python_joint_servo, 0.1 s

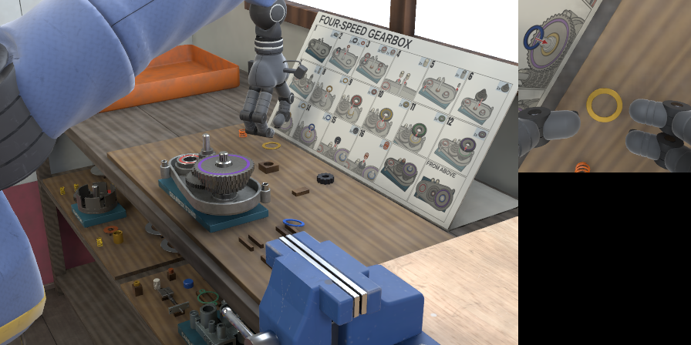R joints 112 12 -122 82 -65 25 -28, 871 -8 48, 0 0 -100, -99 -13 0, 41, tips 0 -33 158, 15 31 160, -15 31 160. Torso joints 549. Base. Camera -299 -922 597, 71 58 -40, 62 -78 -2
arm.servo_j([1.959, 0.204, -2.136, 1.439, -1.143, 0.429, -0.483])
arm.gripper.move(0.041)
arm.move_thumb(0.000, -0.033, 0.158)
arm.move_index(0.015, 0.031, 0.160)
arm.move_middle(-0.015, 0.031, 0.160)
torso.move(0.549)
base.move(0.000, 0.000, 0.000)

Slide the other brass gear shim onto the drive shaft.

arm.servo_j([1.953, 0.205, -2.137, 1.440, -1.140, 0.423, -0.482])
arm.move_thumb(0.000, -0.032, 0.158)
